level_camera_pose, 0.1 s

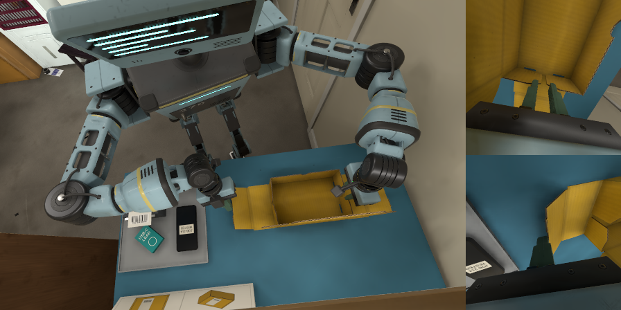R -80 743 124, 29 91 -31, 95 -23 22, 0. L 295 722 159, 0 100 -1, -11 1 99, 22. Base. Camera 798, -8 92 38, 100 9 0
R480686281529591469595477522000 L574680290500600499489501599022 B500500500

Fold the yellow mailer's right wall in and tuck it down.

R485684281540587470591467524000 L574683290500600500489500599024
